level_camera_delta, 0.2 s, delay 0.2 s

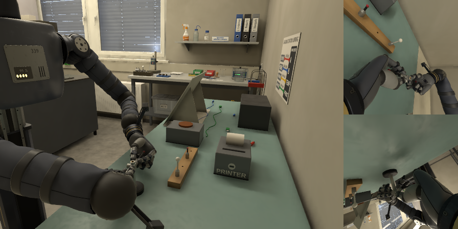R -108 315 493, 20 0 98, -66 74 13, 4, tips 15 38 124, 23 57 125, 6 57 125, -10 41 58, -21 40 52. L -96 315 558, -20 0 -98, -83 -53 17, 4, tips 15 -37 124, 24 -55 125, 7 -57 125, -10 -43 56, -22 -42 50. Camera 1244, 1 29 96, 100 -2 0

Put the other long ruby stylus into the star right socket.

R500501500493500464505t500497500i500502500m500503500r500499500l500500500 L500502501500500500496t499487495i499506498m499506498r500500500l501501501
